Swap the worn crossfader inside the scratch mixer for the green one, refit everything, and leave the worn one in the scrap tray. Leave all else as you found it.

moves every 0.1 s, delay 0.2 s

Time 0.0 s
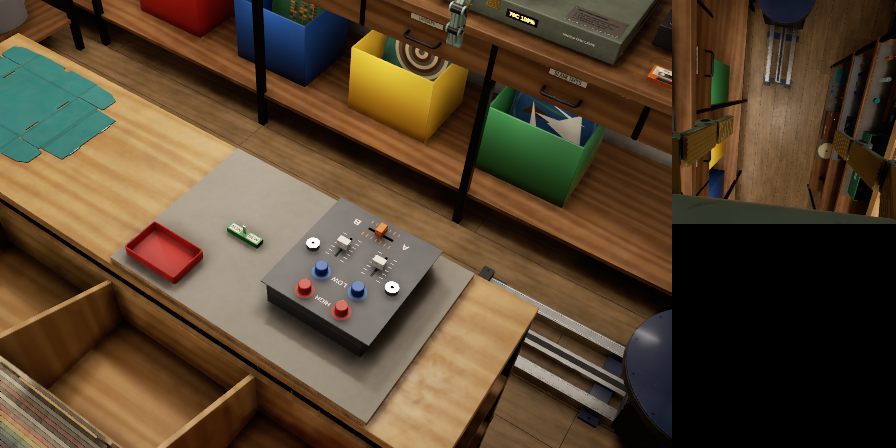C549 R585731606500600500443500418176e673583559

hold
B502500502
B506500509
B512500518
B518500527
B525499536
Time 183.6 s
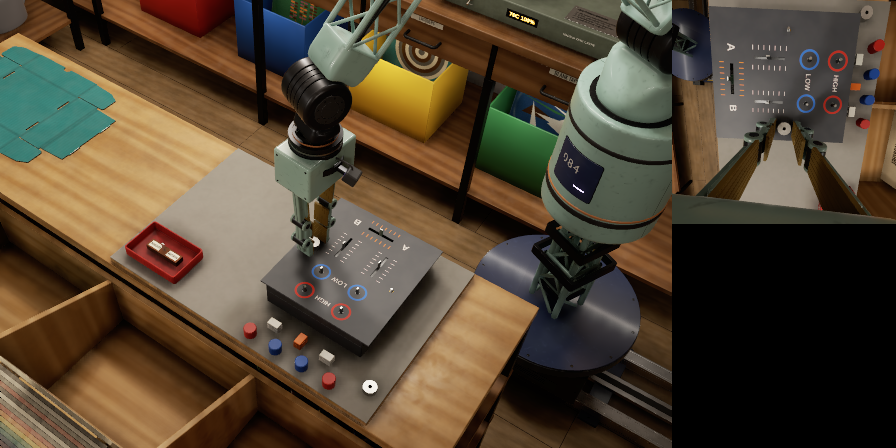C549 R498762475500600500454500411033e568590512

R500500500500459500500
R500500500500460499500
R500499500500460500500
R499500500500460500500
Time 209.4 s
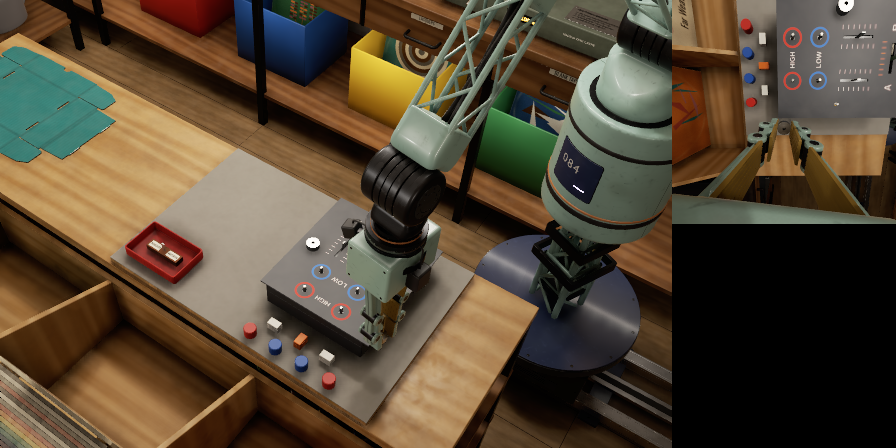C549 R528757425499600499553502585024e588590484

R506500529501465500500
R507500530501465499500
R507500529501464499500
R506500529501465500500
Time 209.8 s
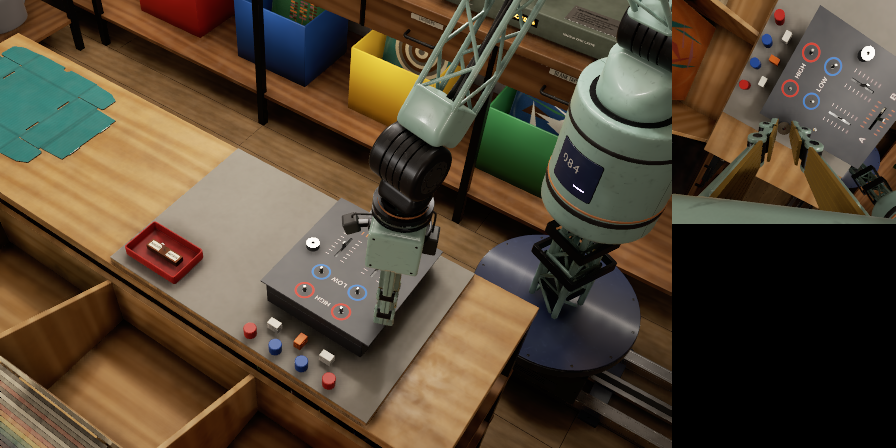C549 R531757436499600499508501600024e589585491

R506500528501467500500
R505503522502474500500
R503505515502482500500
R502505507501491499500
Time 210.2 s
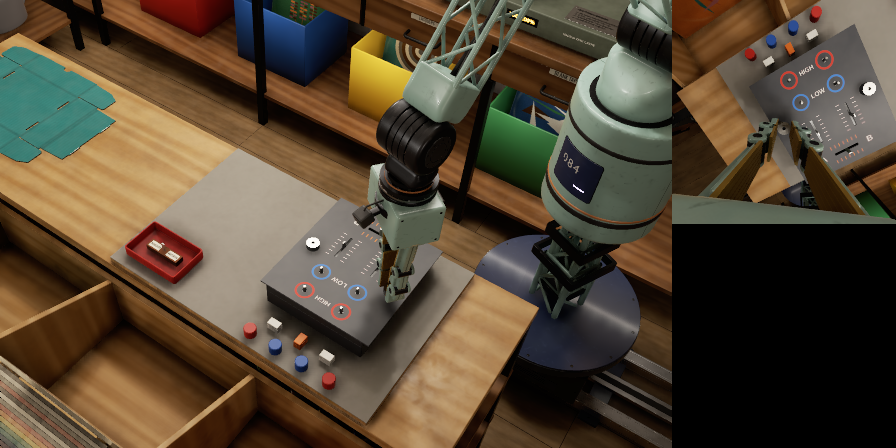C549 R534758447499600499461501592024e590581497

hold
R500500500
R500500500501500500500
hold
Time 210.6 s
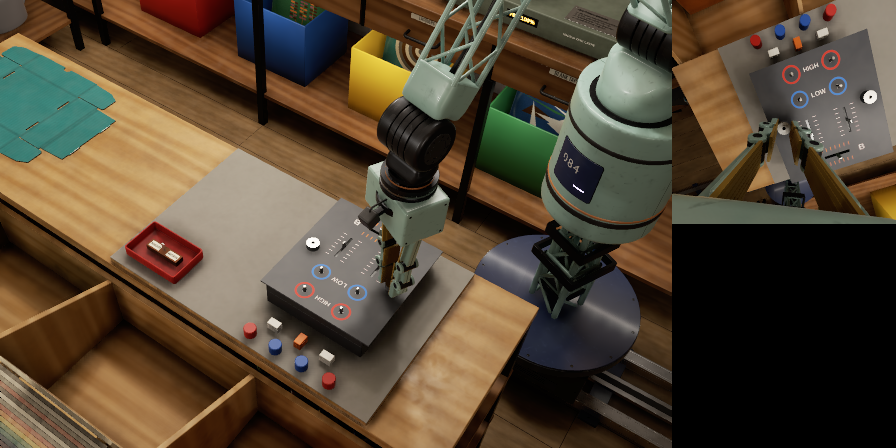C549 R534759449500600500454500589024e589581497

hold
hold
hold
R500502501
R500505501
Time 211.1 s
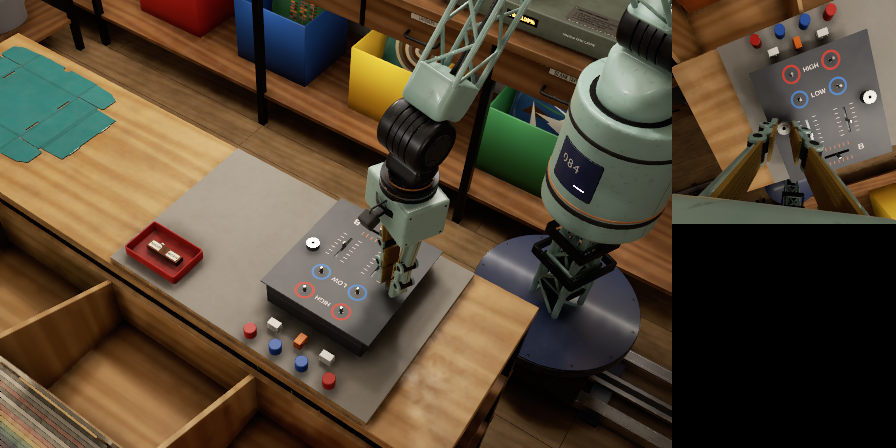C549 R534759449500600500454500589024e589581497

R500507500
R500506499500503500500
R500503500500517500500
R500501500500532500500
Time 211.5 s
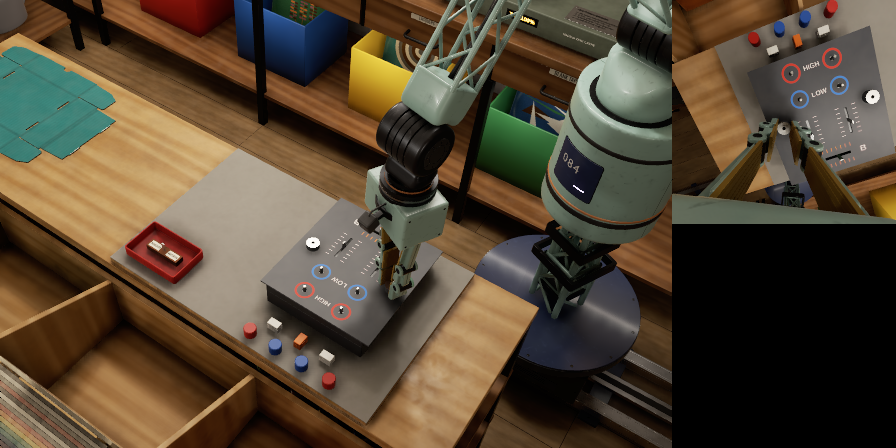C549 R534761450500600500456500590024e588582496

R500501500500539500500
R500501500500541501500
R500501500500541501500
R500501500499541500500
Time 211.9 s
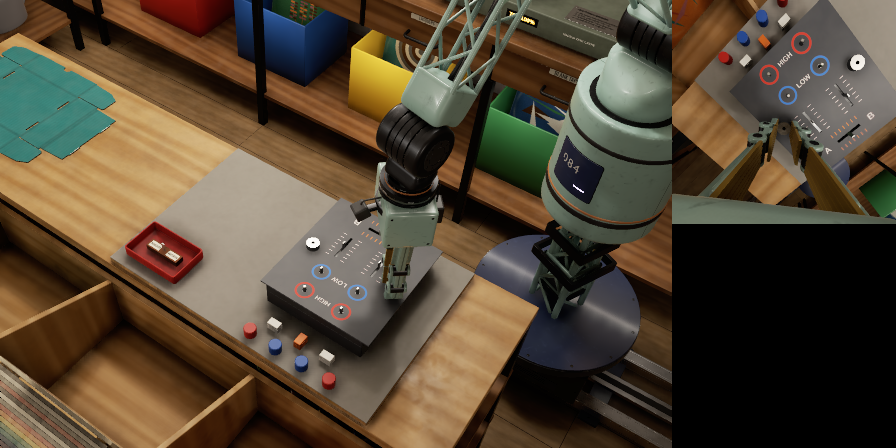C549 R534761450499600500516500599024e588582496

R500501500499541499500
R500501500499541499500
R500501500500540500500
R500501500500540500500
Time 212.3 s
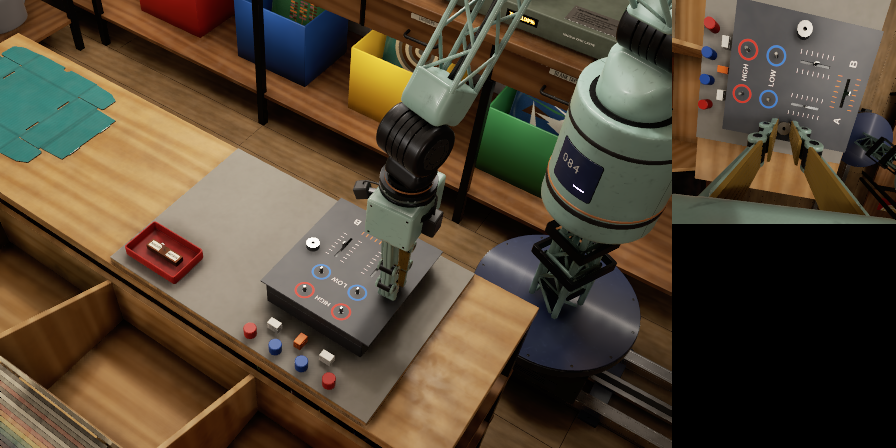C549 R534761450500600500565500576024e588582496

R500501500500541500500
R500501500500541500500
R500501500500541500500
R500501500500540500500
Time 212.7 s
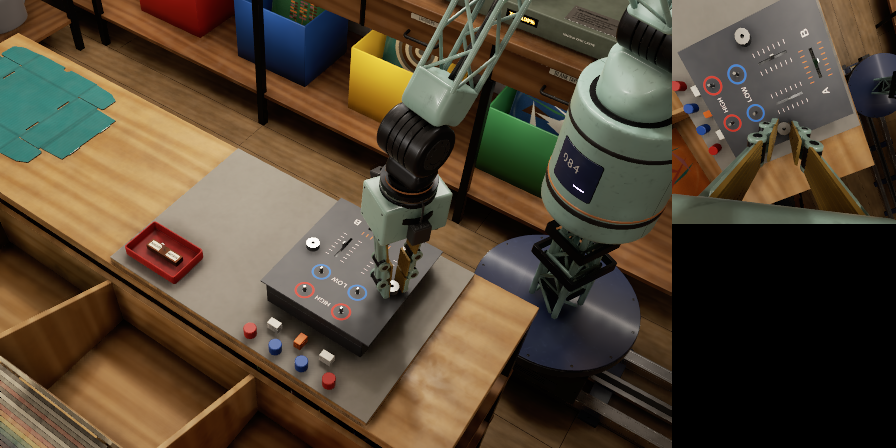C549 R534761450500600500597500525024e588582496

R500501500500540500500
R500501500500541500500
R500501500499541500500
R500501500500540500500
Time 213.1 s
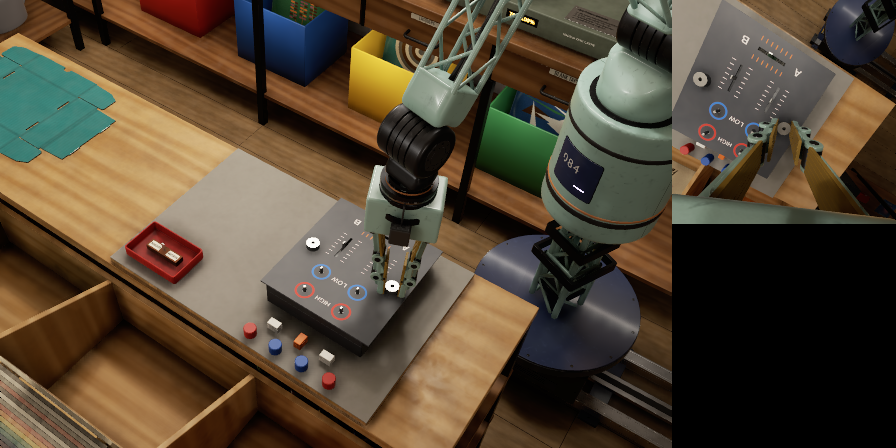C549 R534761450500600500594500465024e588582496

R500501500500541500500
R500501500500541500500
R500501500499540500500
R500501500500540500500
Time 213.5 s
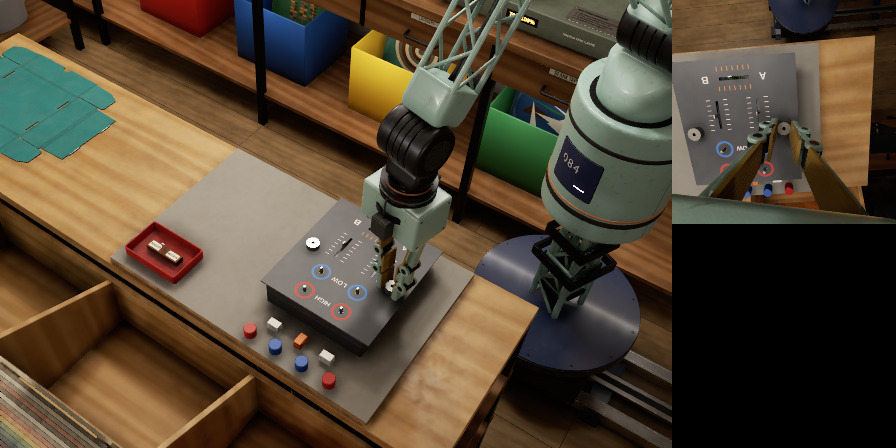C549 R534761450500600500556500417024e588582496

R500501500500541500500
R500501500500541500500
R500501500500541500500
R500501500500540500500
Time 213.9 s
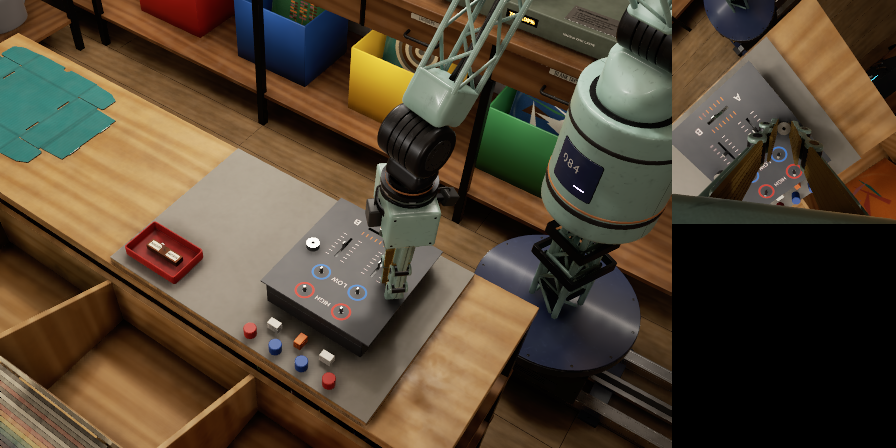C549 R534761450499600500497500400024e588582496

R500501500499540500500
R500501500499540500500
R500501500499541500500
R500501500500541500500
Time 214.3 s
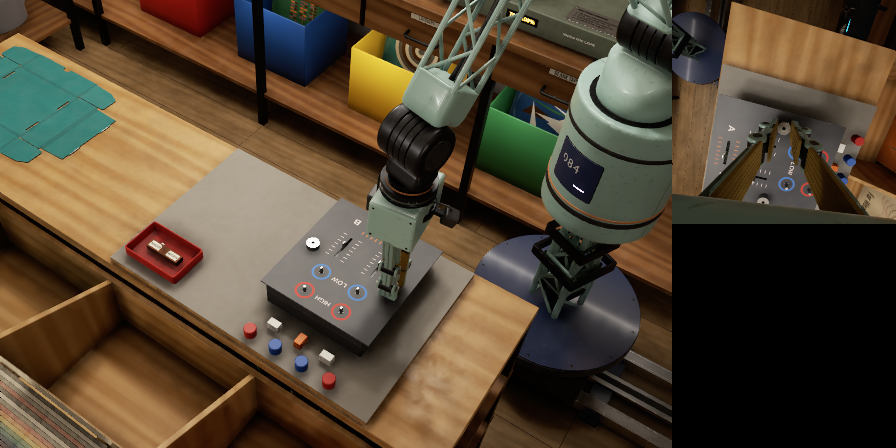C549 R534762450500600500435500424024e588582496

R500501500500541500500
R500501500499540500500
R500501500499540500500
R500501500500541500500
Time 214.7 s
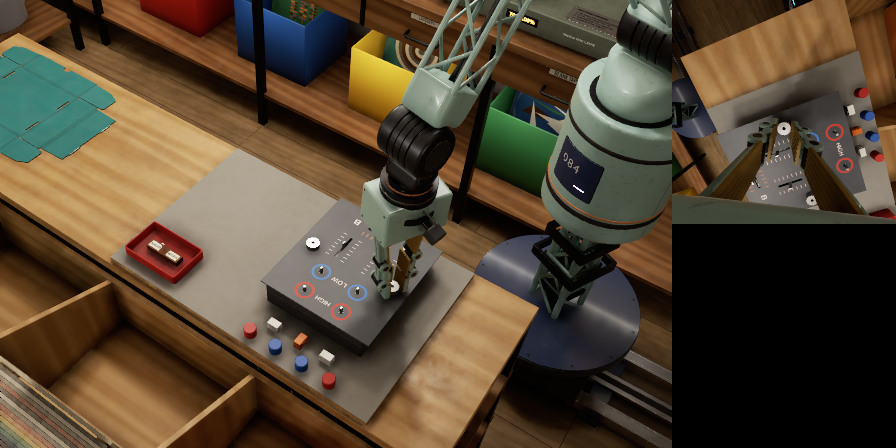C549 R534762450500600500403500476024e588582496

R500501499500541500500
R500501499500540500500
R500501500500540500500
R500501500500535500500
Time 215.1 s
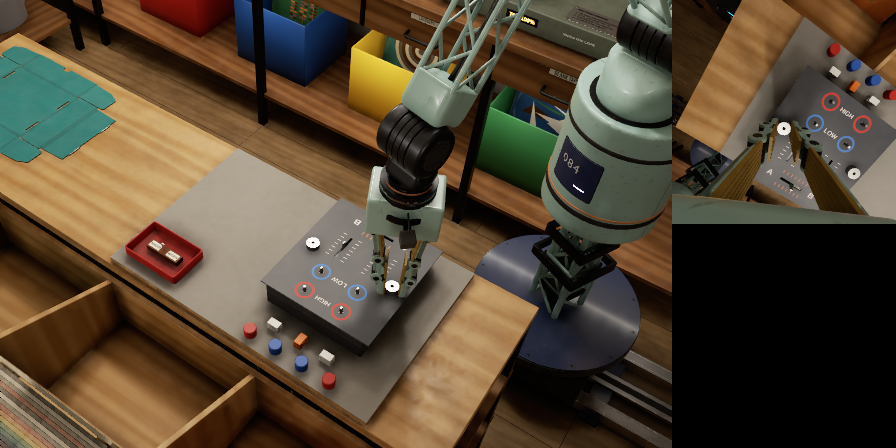C549 R534762450500600500405500530024e588583496

R500501500499520500500
hold
R500501499500501500500
hold
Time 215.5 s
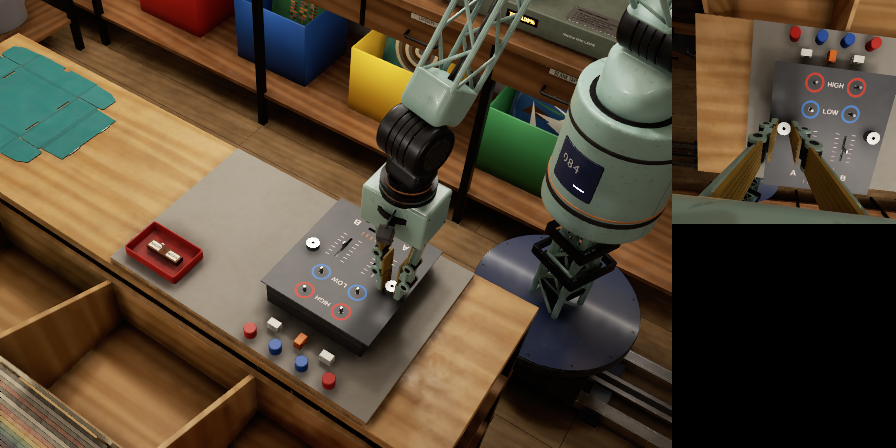C549 R534762450500600500420500559024e588582496

hold
R500500500500500500500
hold
hold
hold
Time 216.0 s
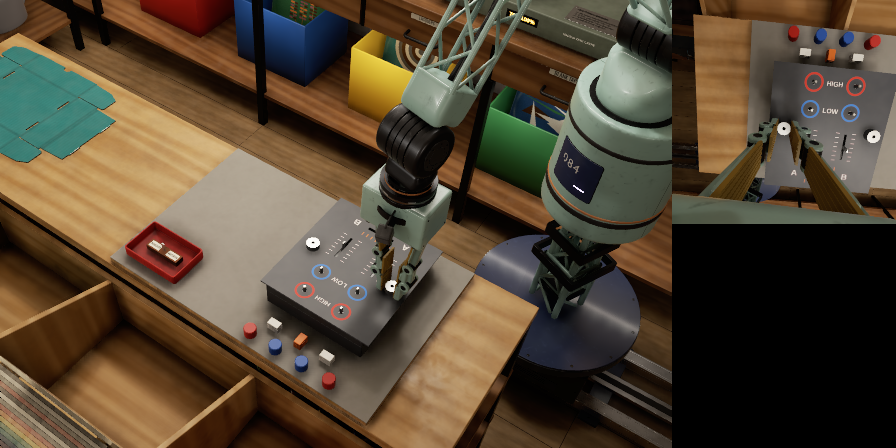C549 R534762450500600500420500560024e588582496

R500500500500483500510
R500500500500468500509
R500500499500463500500
R500500499500461500500
R500500500500460500500
